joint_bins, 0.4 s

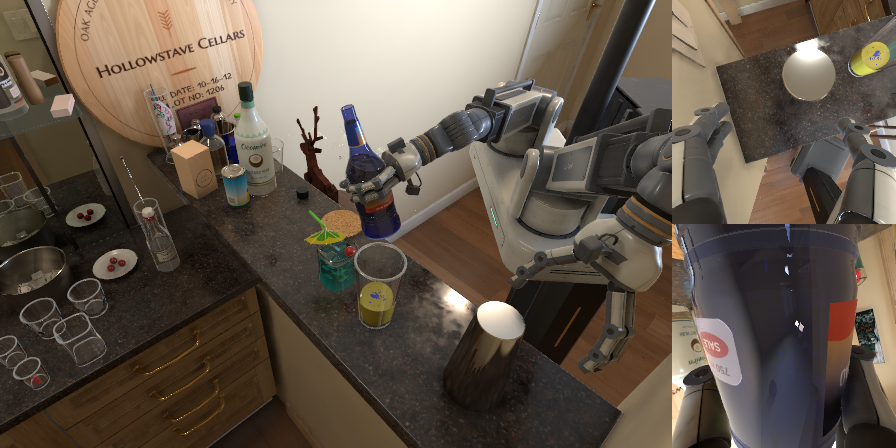R joints -55 103 34 -41 -42 -33, 514 295 149, 85 42 -33, -36 90 23, 34, tips 0 -30 144, 12 20 144, -12 20 143. L joints 77 125 71 20 -108 47, 231 608 187, 38 17 -91, 42 -91 0, 119, tips 0 69 145, 12 -67 147, -12 -67 147. Torso joints 690. Camera 489 951 634, 6 -75 -66, -100 -8 0

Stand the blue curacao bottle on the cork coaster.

128 114 138 49 111 176 38 128 128 128 128 128 128 128 128 128 128 128 128 128 128 128 241 128 128 128 128 128 128 128 128 128 128
